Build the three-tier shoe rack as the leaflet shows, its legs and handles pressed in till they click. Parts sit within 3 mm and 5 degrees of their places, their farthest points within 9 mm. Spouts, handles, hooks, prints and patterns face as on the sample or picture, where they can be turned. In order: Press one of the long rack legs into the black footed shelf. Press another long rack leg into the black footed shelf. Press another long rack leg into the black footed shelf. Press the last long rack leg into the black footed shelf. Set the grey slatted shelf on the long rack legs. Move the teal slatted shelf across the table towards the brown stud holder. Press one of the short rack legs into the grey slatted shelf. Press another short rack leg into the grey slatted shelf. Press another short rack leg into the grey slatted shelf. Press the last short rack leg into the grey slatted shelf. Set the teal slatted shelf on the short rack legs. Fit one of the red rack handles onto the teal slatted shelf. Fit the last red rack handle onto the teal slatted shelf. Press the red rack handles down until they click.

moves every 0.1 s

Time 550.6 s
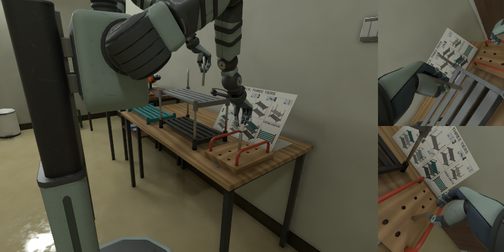C519 R554563454500600499577501564028t512519604i520560606m505560605r492534555e522456400 L517516505500600499406499466004t513471604i521455606m505453605r491464547e431434494

hold
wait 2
R500499498 L500499498
hold
L500499498
R500499499
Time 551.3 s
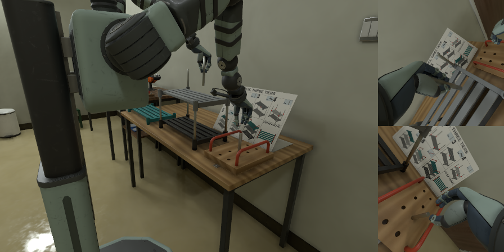C519 R554562453500600499577501564028t512519604i520560606m505560605r492534555e522456400 L517516505500600499406500466004t512471605i520455606m505453606r491464547e431434493

hold
R500501499
R502511497501499500500
R504523496
R504533497
R502539497i500497500m500499500
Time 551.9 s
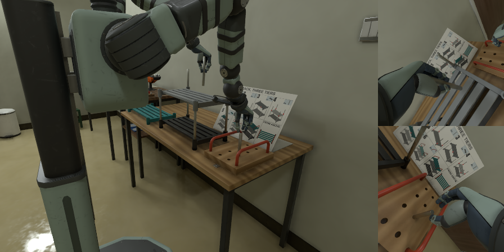C519 R556571453500600500576500565028t512519604i520560606m505560605r492534555e526463402 L517516505500600499406500466004t512471605i520455606m505453606r491464547e431434493

R500538498t501504500i500494500m500495500
R499533499
R499526499i500494500m500495500
R499519499t500503501i500494500m500495500
R500509499t500503500i500494499m500495500
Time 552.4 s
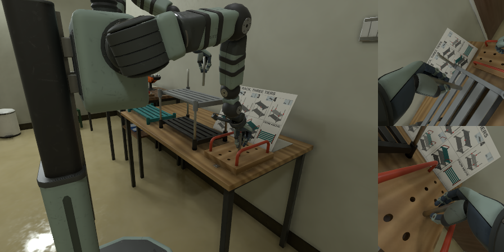C519 R556588453500600500576500565018t513523604i520552606m505554605r492534555e529477406 L517516505500600499406500466004t512471605i520455606m505453606r491464547e431434493

Rt500504500i500494499m500495500
Rt500505500i500494500m500495500
Rm500495500
Ri500495500m500495500
R499500499t500499500i500500499m500495500
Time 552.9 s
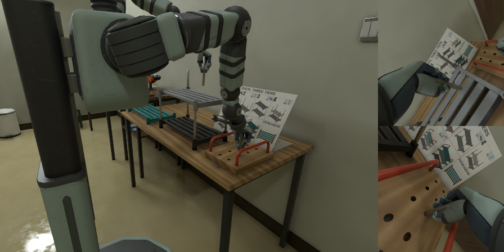C519 R556588453500600500576500565008t513526605i520546606m505547605r492534555e529478406 L517516505500600499406500466004t512471605i520455606m505453606r491464547e431434493

Rt500504499i499497499m500499499
Rt501509498i499496499m500499499r500500499
Rt501512497i499495499m500499498r500500497
Rm500497498
Ri498494498m500495498
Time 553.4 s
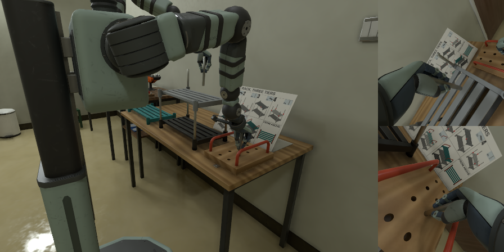C519 R556588453500600500576500565005t512528605i521545606m505547605r492534553e529478406 L517516505500600499406500466004t512471605i520455606m505453606r491464547e431434493

Rr500500498
R500497499r500500498 L500499499
R500486498 L503499500
R500473498r500500498 L506499502
R500459499e496468489 L508499503
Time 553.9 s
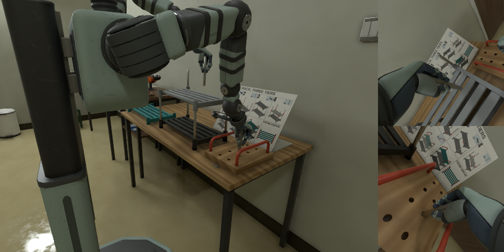C519 R556583452500600500576500565005t512528605i520545606m506546605r492534550e528473405 L519516506500600499406500466004t512471605i520455606m505453606r491464547e432434493

R500450499e494462485 L510499504
R501445497r500501498 L512499505
R504443494 L514499506
R509445488 L514499506
R514448482 L515499507
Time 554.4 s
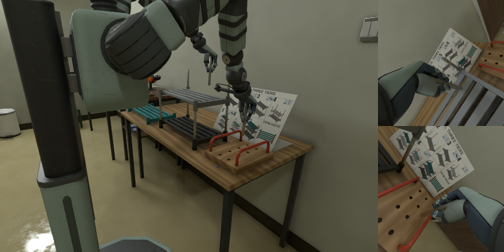C519 R558555450500600500576500565005t512528605i520545606m506546605r492535548e523451394 L526516509500600499406499466004t512471605i520455606m505453606r491464547e439436494

R518451477500501500500r500501499 L514498507
R520452475 L513499506
R520453475 L512499505501500499500
R520454476 L511499505
R518459478 L509499504
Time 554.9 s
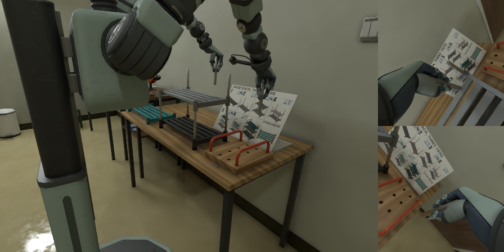C519 R568530438500600500577500564005t512528605i520545606m506546605r492536547e518437376 L533516513500600500406500466004t512471605i520455606m505453606r491464547e445438494

R515464481 L508499504
R512471484 L508499504
R510477487 L506499504
R505486492 L503499502
hold
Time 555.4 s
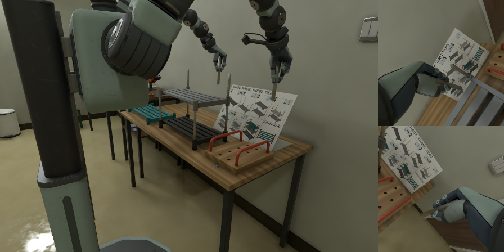C519 R574516430500600500577500564005t512528605i520545606m506546605r492536547e515433367 L537515515500600500406500466004t512471605i520455606m505453606r491464547e448440494

R499499500
hold
hold
hold
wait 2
L498500500
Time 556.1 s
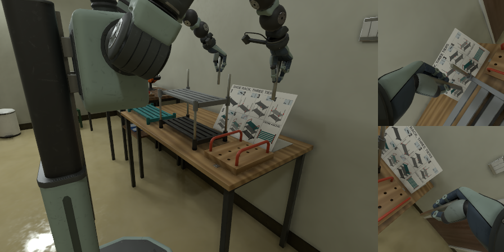C519 R574515430500600500577500564005t512528605i520545606m506546605r492536547e515433367 L537516515500600500406500466004t512471605i520455606m505453606r491464547e448440494

hold
hold
L499499499
B499503501
B494510504
B488521508
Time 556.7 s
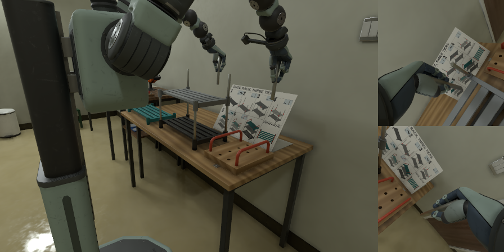C519 R573516431500600500577500564005t512528605i520545606m506546605r492536547e513433368 L536516516500600500406500466004t512471605i520455606m505453606r491464547e446440495

B481532512
B476542517
B472549520
R497499502t502509498 B469553521
B468555522
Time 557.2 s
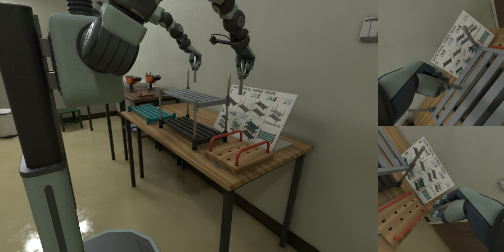C519 R547515454500600500572500569005t512528605i520545606m506546605r492536547e492432386 L504516536501600500408500460004t512471605i520455606m505453606r491464547e417439509

B467555522
B468554522
B471548520
B476542517
B481534513
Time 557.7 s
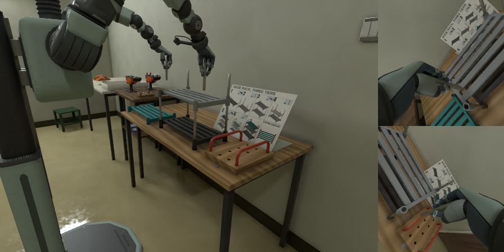C519 R514515478500600500567500574005t513527605i520545606m506546605r492536547e465433406 L465516557501600500412501453004t512471605i520455606m505453606r491464547e381440522

B487523509
B493512505
hold
hold
hold
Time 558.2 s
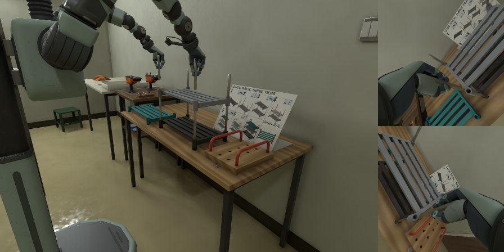C519 R508516482500600500566500575005t513527605i520545606m506546605r492536547e459433410 L457516560500600500412500452004t512471605i520455606m505453606r491464547e373440525

L497499500500499500500t499489496i499505498m499507496
hold
L497498500500500500500
Lt500491497i499504499
Lt500493498i499503499m501506497
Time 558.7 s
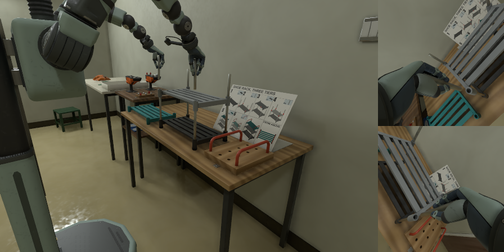C519 R507515483500600500566500575005t513527605i520545606m506546605r492536547e459433410 L457515561500600500413500451004t511471604i521455606m504453605r491464547e373439525

hold
Lt500492498
R499504499 L499505499
R500512499 L499513498
R501518499 L500519498500501500500
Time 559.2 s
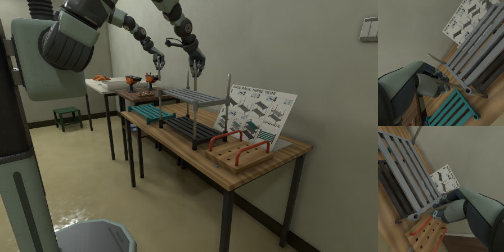C519 R508518483500600500566500575005t513527605i520545606m506546605r492536547e460434411 L457518560500600500413500451005t511471605i521456605m506453605r491464547e374440526

R501518500500501500500 L501520499
R500513500 L501515499
hold
R499500498
Rt501510497i499495498 Lt501491497m499506497
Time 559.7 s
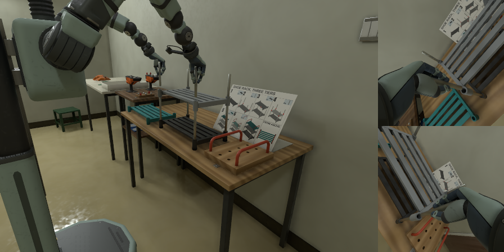C519 R508524483500600500566500575005t513527605i520545606m506546605r492536547e462436413 L458524560500600500412500452005t511471605i521456605m506453605r491464547e376443527

hold
hold
hold
hold
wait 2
L499500499
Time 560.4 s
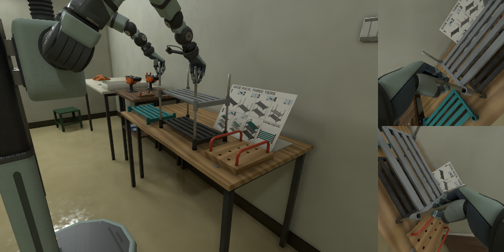C519 R508524483500600500566500575005t513528605i521545606m506546605r492536547e462436413 L458524560500600500412500452005t512471604i521455606m505453605r491464547e376443527

R499503499 L499504499
R499508499 L498508500
R500510499 L498510500
R500510499 L498510500
R499510499 L499510499
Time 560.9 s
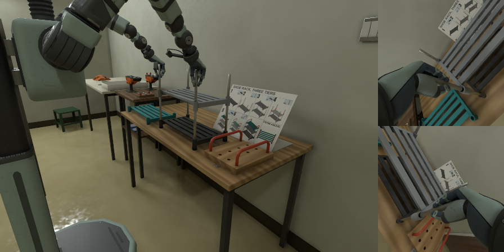C519 R508528483500600500566500575005t513528605i521545606m506546605r492536547e464437414 L457529560500600500412500452005t512471604i521455606m505453605r491464547e376444529

R499509499 L499510499t502492498
R500509499 L498510499
R501508499 L498509499
R501505499 L498505499
hold
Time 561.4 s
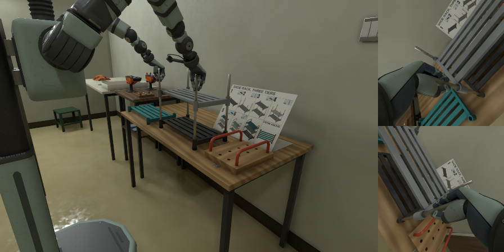C519 R509532483500600500566500575005t513528605i521545606m506546605r492536547e465439416 L457534560500600500412500452005t513471605i521455606m505453605r491464547e378446530

hold
L499499499
hold
hold
L499502499
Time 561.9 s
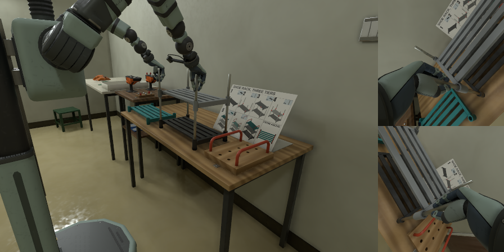C519 R509532483500600500566500575005t513528605i521545606m506546605r492536547e466439416 L457534560500600500412500452005t513471605i521455606m505453605r491464547e377446530

L499505499
L499510499
L499516499t500491497i498504499m500505498
L499521499t500489496i498505498
L499521499t500488496i498506498m500505498
